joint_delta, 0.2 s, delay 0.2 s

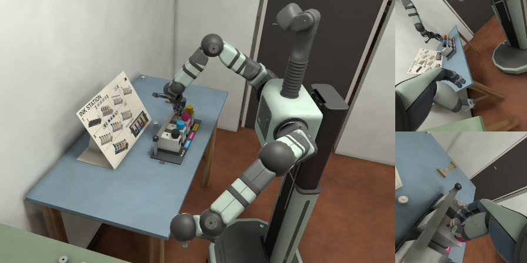R joints 128 3 5 99 50 -39 92, 443 -345 952, 0 0 -100, -50 -87 0, 14, tips 13 26 104, 20 52 105, 5 52 105, -8 36 46. L joints 137 44 -16 72 -35 -73 -98, 454 429 1011, 0 0 -100, 0 100 0, 39, tips 13 -14 105, 20 -65 105, 5 -65 105, -8 -34 56. Torso joints 760. Base. Camera 523 1042 1864, -11 -80 -59, -99 8 7

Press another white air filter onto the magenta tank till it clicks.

R486502503496497509508486t501516494i499491497m499492497r500500500 L500500500500500500500499t500500500i500500500m500500500r500500500 B500500500
